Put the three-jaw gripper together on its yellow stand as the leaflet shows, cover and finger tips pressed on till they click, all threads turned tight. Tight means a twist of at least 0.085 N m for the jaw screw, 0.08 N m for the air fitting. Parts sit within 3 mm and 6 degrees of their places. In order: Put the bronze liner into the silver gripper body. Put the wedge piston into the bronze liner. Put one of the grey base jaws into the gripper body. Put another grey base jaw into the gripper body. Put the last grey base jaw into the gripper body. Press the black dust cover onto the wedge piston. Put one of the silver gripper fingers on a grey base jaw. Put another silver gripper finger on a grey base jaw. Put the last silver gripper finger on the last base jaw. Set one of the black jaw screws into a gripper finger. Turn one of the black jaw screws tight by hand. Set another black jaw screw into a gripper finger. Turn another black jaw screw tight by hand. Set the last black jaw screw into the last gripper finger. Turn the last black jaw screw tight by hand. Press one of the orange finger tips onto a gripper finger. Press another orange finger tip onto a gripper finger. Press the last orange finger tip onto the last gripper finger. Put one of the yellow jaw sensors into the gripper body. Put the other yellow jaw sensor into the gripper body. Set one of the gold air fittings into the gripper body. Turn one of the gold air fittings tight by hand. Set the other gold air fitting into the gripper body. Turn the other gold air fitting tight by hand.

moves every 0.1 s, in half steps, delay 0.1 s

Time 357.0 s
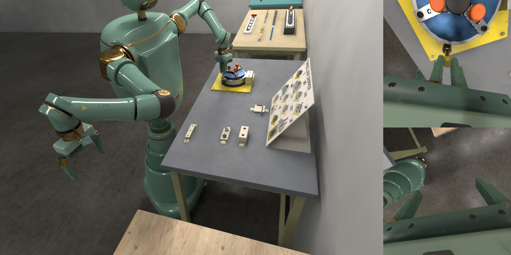C539 R404639378500600500455500410110e466606409 L534676591499600499563500422016e502586646

L500504500
L500504500
L499504501
L499504501
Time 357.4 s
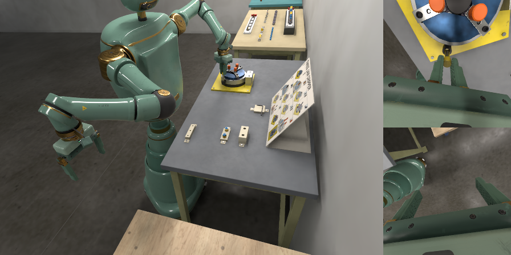C539 R404639378500600500455500410110e466606409 L534677591499600499563500422016e502587646

L500506500
L500508500
L500510500
L499512499
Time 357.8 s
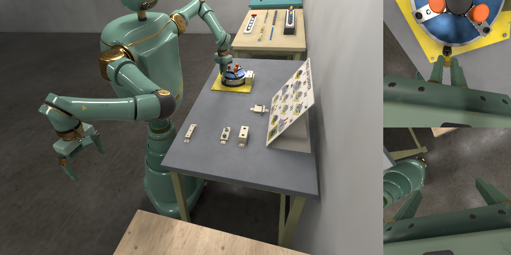C539 R404639378500600500455500410110e466606409 L534679592500600499563500423016e503588646

L499512499
L499510499
L499510499
L499510499
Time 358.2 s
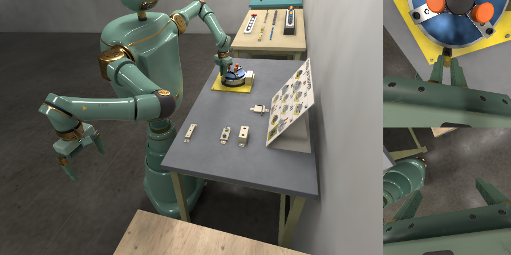C539 R404639378500600500455500410110e466606409 L534681592500600500563500422016e504589645

L499510499
L499510499
L499510499
L499510499
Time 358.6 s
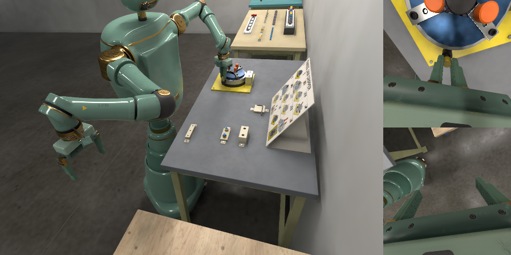C539 R404639378500600500455500410110e466606409 L534684592500600500563500422016e504591645

L497510500
L497510500
L499510499
L499508499
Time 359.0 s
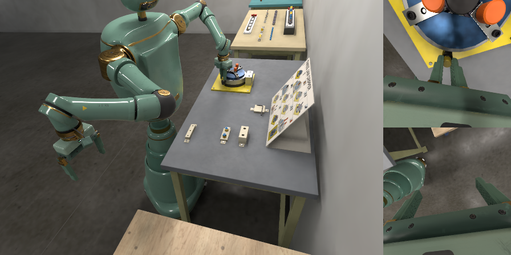C539 R404639378499600500455500410110e466606409 L534687592500600499563500422016e505592645

L499506499
hold
hold
L499498499500500500511
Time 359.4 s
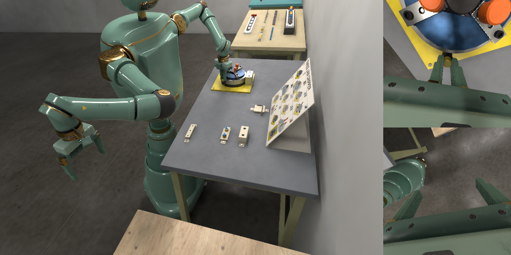C539 R404639378500600500455500410110e466606409 L534688592500600500563500422016e505593645

hold
hold
hold
hold
hold
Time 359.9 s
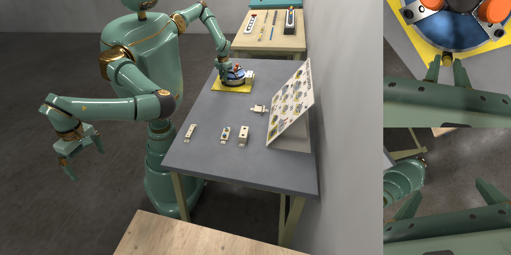C539 R404639378500600500455500410110e466606409 L534688591500600500563500422027e505593645

L500468500
L500440492500502500508
L505446445501522501500
L511466393501540501500
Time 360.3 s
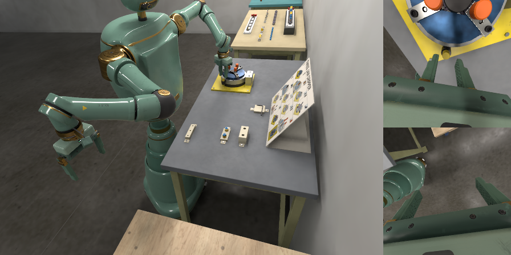C539 R404639378500600500455500410110e466606409 L534680590500600500561500421035e504589645

L512482372500542500500
L506492372500536500500
L499498374500532500500
L498502376499532499500
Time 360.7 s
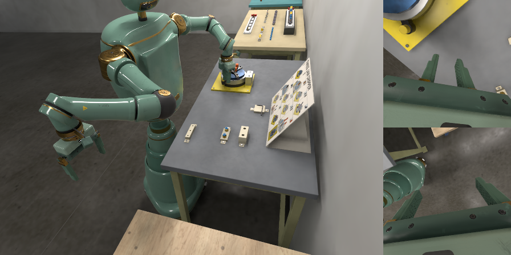C539 R404639378499600500455500410110e466606409 L537676559499600500532501405035e521617629

L495508376499530499500
L493510377500530500500
L492510379500530500500
L491512377499528499500
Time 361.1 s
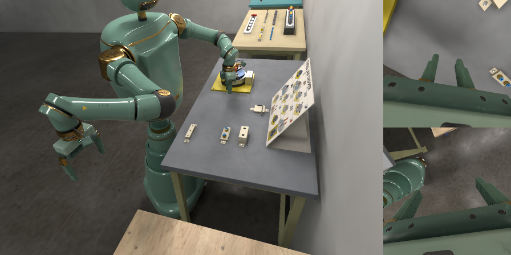C539 R404639378499600500455500410110e466606409 L536678535499600501512501401035e530628610

L489516379499528499500
L485518380497528500500
L482522380497528500500e491530383
L478524385499528499500e480530386
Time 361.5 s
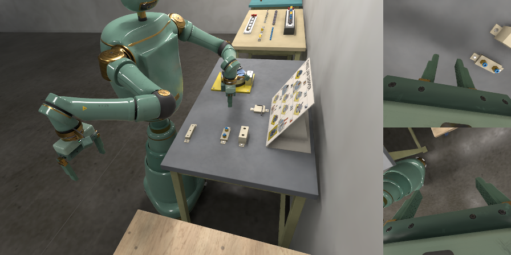C539 R404639378499600500455500410110e466606409 L534682505499600501488501401035e535636576

L474524395499526499500e472524398
L472526409497524500500e469520412
L470526432497518500500e472518436
L473522453499514499500e474514457
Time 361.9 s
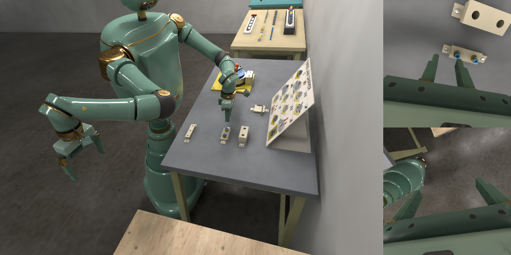C539 R404639378499600500455500410110e466606409 L528688484499600502470501405035e529640556

L483512477497508500500
L494504495497502500500
hold
hold
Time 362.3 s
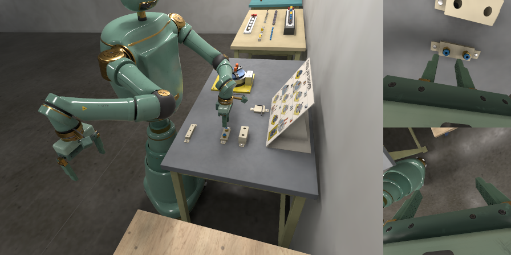C539 R404639378499600500455500410110e466606409 L526689481500600501467501406035e527641553

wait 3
L499500501
hold
hold
L503518503500498500500
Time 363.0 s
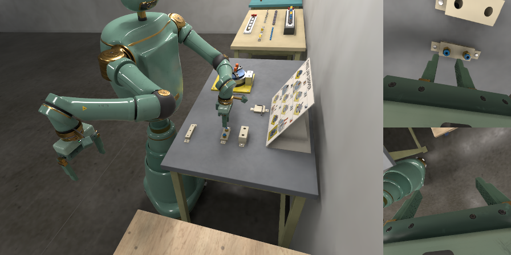C539 R404639378500600500455500410110e466606409 L526689481500600500467500406035e527641553

L509538502499494499500
L507542501
L501536501
L499524501
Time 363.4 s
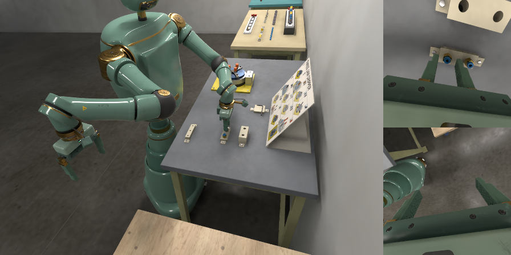C539 R404639378499600500455500410110e466606409 L527697481500600500469500405035e525644554

L500512500
hold
L499500501
hold
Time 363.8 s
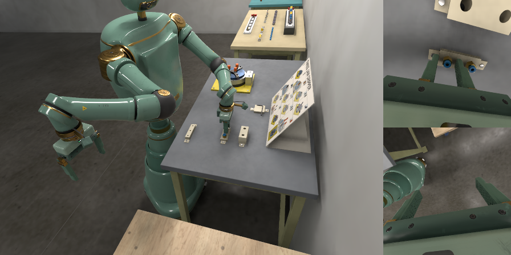C539 R404639378500600500455500410110e466606409 L527700481500600500469500405035e524646554

L499500501500500500466
hold
hold
hold
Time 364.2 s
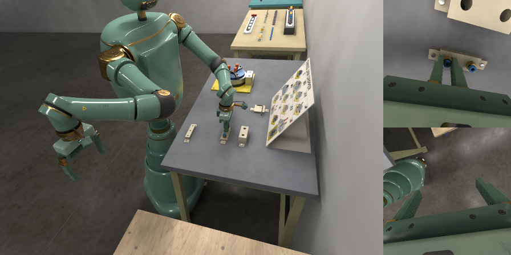C539 R404639378500600500455500410110e466606409 L527700481500600500469500405016e524646554

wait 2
L500468500
L503440508500494500500
L523438551500464500500
L542446596501436501500
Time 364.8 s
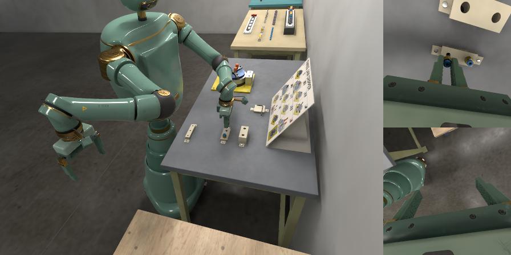C539 R404639378500600500455500410110e466606409 L528691483500600499474499403016e526643555

L550456614501434501500
L550466614501444501500e529472608
L549472610501450501500e516474607
L549476610501452501500e507470604
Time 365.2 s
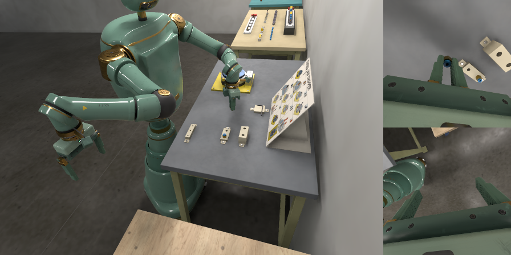C539 R404639378500600500455500410110e466606409 L539682511501600499525499403016e535636583

L549480613501452501500e499466605
L547484614501454501500e490464602
L549486613501456501500e483464598
L550486611501456501500e477462593
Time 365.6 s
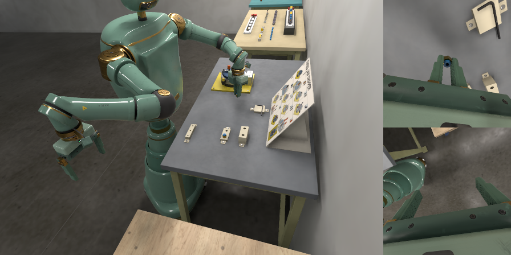C539 R404639378500600500455500410110e466606409 L550678535500600499557499418016e532628606

L549490613503456500500e473460586
L549492613501456499500e468460579
L549496613500456500500
L550498611500456500500
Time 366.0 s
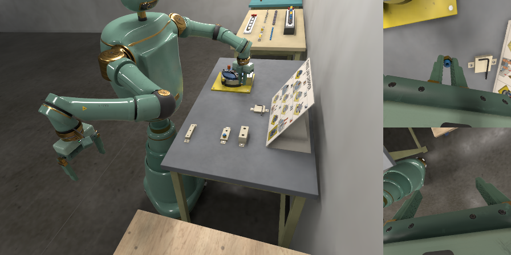C539 R404639378500600500455500410110e466606409 L560677560500600499581500441016e525619624

L550500611503456500500
L547502608503456500500
L543508602501458499500
L539510590501462499500
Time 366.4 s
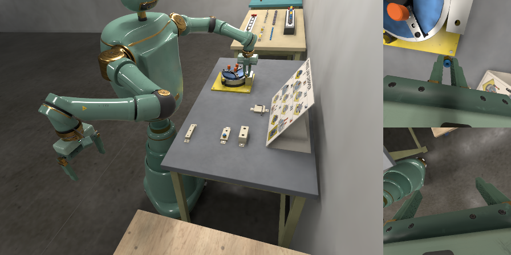C539 R404639378500600500455500410110e466606409 L570678584500600500596500471016e519611633

L530514571501468499500
L522516550501476499500
L513510528501486499500
hold
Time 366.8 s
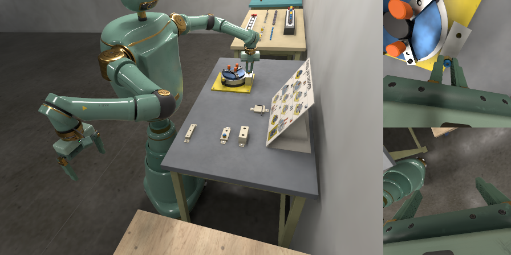C539 R404639378500600500455500410110e466606409 L576681596500600501600500490016e517610635

hold
hold
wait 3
L500500497
hold
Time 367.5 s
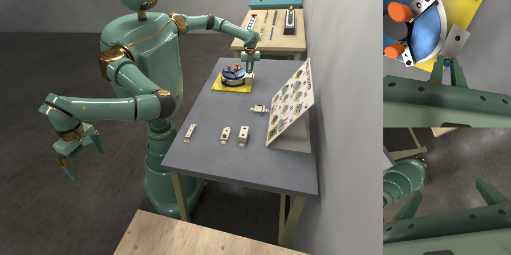C539 R404639378500600500455500410110e466606409 L576681596500600501600500490016e517610635

L500498500
hold
hold
L499500499497500500500
L498504493
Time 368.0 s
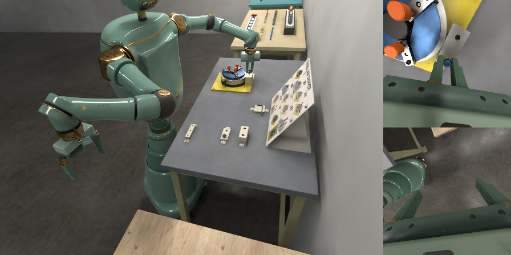C539 R404639378500600500455500410110e466606409 L576680595500600501600500490016e517610635

L498504490
L498504493
L500504497
L499504499
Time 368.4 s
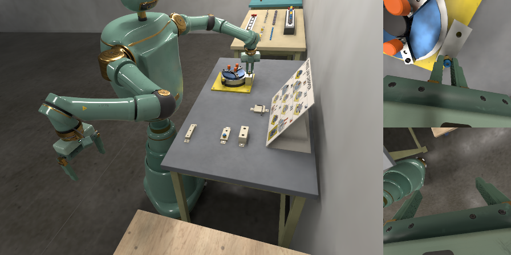C539 R404639378500600500455500410110e466606409 L576682594500600500600500490016e518611634

L499504501
hold
L500502500
L500502500
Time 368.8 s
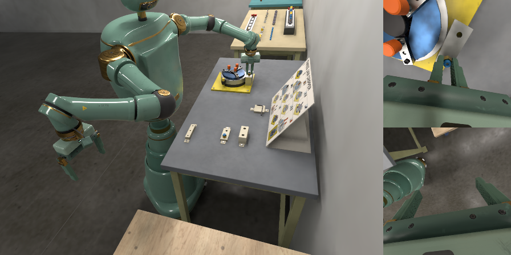C539 R404639378500600500455500410110e466606409 L575682594500600500600500490016e517611634

L500504500
hold
L500500500
hold
